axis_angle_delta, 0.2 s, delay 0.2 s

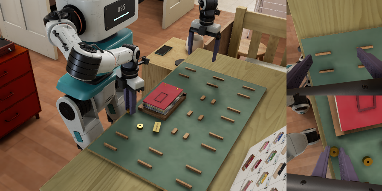R 273 -127 36, 0 0 -100, 93 -36 0, 23. L 375 343 106, 0 0 -100, 100 -1 0, 117. Base. Camera 863 -970 844, -43 69 -58, 84 54 1

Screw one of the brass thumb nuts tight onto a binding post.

right position: 0.5 2.2 5.5; rotation: 0.06 -0.06 1.00 1.8; gripper: 1.3
left position: 0.0 0.0 0.0
base: 0.0 0.0 0.0
